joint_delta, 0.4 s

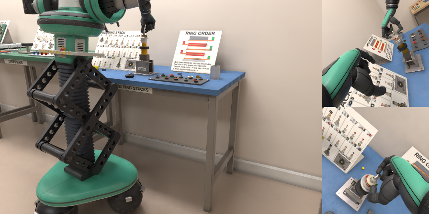R joints 116 50 -104 122 71 -56 63, 472 -49 1001, -3 14 -99, 94 35 2, 20, tips 16 23 107, 17 71 108, 6 44 74, -10 40 65, -21 38 59. L joints -6 92 14 119 137 -41 -51, 455 216 1039, 21 -37 -91, -46 78 -42, 47, tips 15 -4 125, 15 -90 125, 7 -43 74, -10 -40 66, -22 -39 60. Torso joints 240. Base. Camera -790 -1147 1049, 76 58 -30, 61 -79 -1

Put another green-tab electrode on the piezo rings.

R505564505511523489460507t500495500i500505500m500500500r500500500l500500500 L498504500500503503498501t500500500i500500500m500500500r500500500l501500499 B500500500
